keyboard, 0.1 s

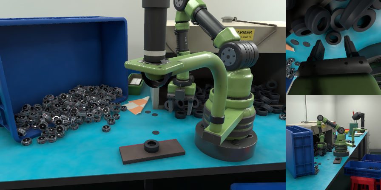R 145 355 766, 0 100 0, 95 0 -32, 58. Camera 374, 0 36 93, 100 -1 0

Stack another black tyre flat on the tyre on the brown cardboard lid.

> f5
